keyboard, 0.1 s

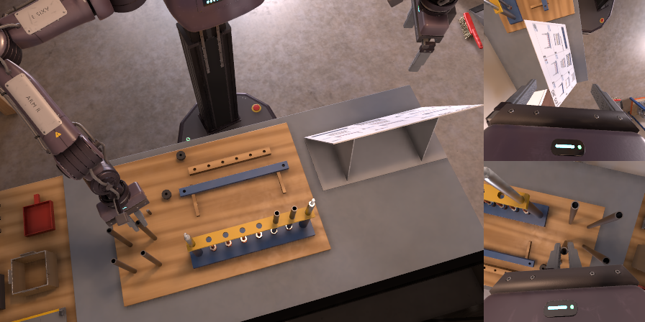R -303 1025 256, 19 94 -29, -84 0 -54, 13. L 355 741 589, 0 100 0, 6 0 100, 110. Base. Camera 1216, -3 92 39, 100 3 0

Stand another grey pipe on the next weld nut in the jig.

R> r9 x13
